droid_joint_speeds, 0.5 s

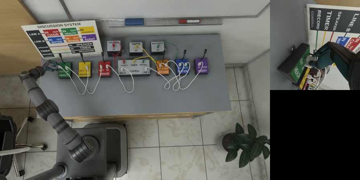R joints -36 65 7 55 108 -75 -125, 579 205 66, 0 -77 -64, 100 -2 4, 5, tips 13 26 104, 13 50 105, 5 37 54. Torso joints 477. Base. Camera 120 -263 1280, 23 -2 -97, -4 -100 2

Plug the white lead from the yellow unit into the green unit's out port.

[0.00, 0.02, 0.00, 0.00, -0.01, 0.01, 0.01, 1.00, 0.000, 0.000, 0.000, 0.001, -0.002, -0.001, 0.000, 0.000, -0.002, 0.000, 0.000, 0.000, 0.000]
